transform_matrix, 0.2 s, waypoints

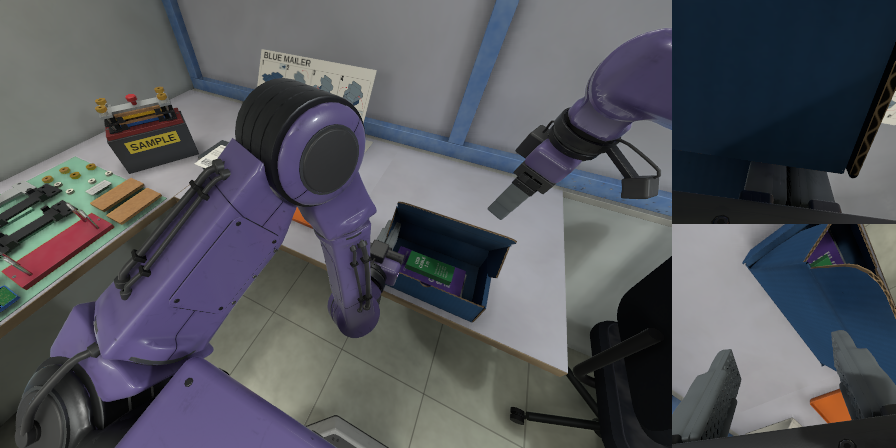R 560 -68 257, 15 16 -98, -92 39 -7, 70. L 529 110 110, 100 1 1, -1 100 -1, 7. Base. Camera 120 36 575, 59 31 -75, 46 -89 0
right matrix: -0.372 -0.917 0.145 0.560 -0.906 0.393 0.161 -0.068 -0.204 -0.072 -0.976 0.257; gripper: 0.070
left matrix: 0.009 -0.012 1.000 0.529 -0.008 1.000 0.012 0.110 -1.000 -0.008 0.008 0.110; gripper: 0.007
base: 0.000 0.000 0.000

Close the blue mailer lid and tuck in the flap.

right matrix: -0.045 -0.997 -0.063 0.544 -0.999 0.044 0.025 0.012 -0.022 0.065 -0.998 0.253
left matrix: 0.014 -0.012 1.000 0.528 -0.011 1.000 0.012 0.110 -1.000 -0.011 0.014 0.111; gripper: 0.000
